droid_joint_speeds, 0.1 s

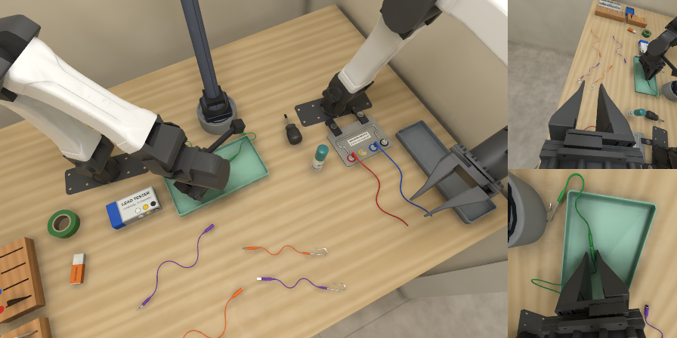R joints 56 -3 138 36 73 118, 139 -23 18, -17 28 -94, 87 50 0, 15. L joints -17 13 86 87 33 81, 407 232 253, 19 -82 -55, -98 -21 -3, 26. Camera 466 -37 687, -40 11 -91, 30 95 -2

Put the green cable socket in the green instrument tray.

[0.00, -0.06, -0.05, 0.14, 0.00, 0.00, 0.80, 0.00, 0.00, 0.00, 0.00, 0.00, 0.00, 0.66]
